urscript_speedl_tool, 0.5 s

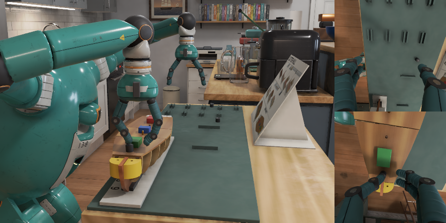R -68 248 800, -2 100 0, 100 2 2, 25, tips 0 -21 145, 12 21 146, -12 20 146. L 75 220 1472, 0 100 -1, 99 0 -16, 123, tips 0 71 146, 12 -69 148, -12 -69 147. Base. Camera 384, 0 23 97, 100 0 0

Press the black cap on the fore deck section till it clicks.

speedl(in_tool([0.000, 0.001, -0.016, 0.00, 0.00, 0.00]), a=5) # right
rq_move(197) # right
set_thumb([0.000, -0.003, 0.001]) # right
set_index([0.000, 0.000, 0.000]) # right
set_middle([0.000, 0.000, 0.000]) # right
speedl(in_tool([0.011, 0.004, 0.005, 0.00, 0.00, 0.03]), a=5) # left
rq_move(7) # left
set_thumb([0.000, -0.010, 0.000]) # left
set_index([0.000, 0.006, -0.001]) # left
set_middle([0.000, 0.006, -0.001]) # left
set_base([0.000, 0.000, 0.000])
